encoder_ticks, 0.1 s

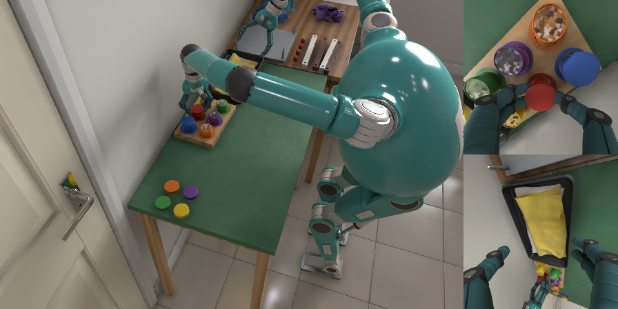R joints 110 98 -85 118 97 -49 -131, 532 -271 137, 40 32 -86, -92 14 -38, 100, tips 0 -59 146, 12 58 147, -12 57 147. L joints 126 37 -109 61 -61 70 87, 628 77 62, 0 -3 -100, 71 70 -2, 37, tips 0 28 144, 12 -25 146, -12 -27 146. Torso joints 388. Base. Camera 181 1010 1009, 21 -62 -76, -94 -33 1
3295,3164,1084,3388,3156,1491,556,100,0,-59,146,12,58,147,-12,57,147,3483,2469,810,2740,1358,2850,3042,37,0,28,144,12,-25,146,-12,-27,146,388,0,0,2048

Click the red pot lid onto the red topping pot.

3296,3165,1085,3389,3156,1490,556,100,0,-59,146,12,58,147,-12,58,147,3488,2469,811,2740,1360,2858,3042,22,0,-4,131,12,0,136,-12,-1,137,388,0,0,2048
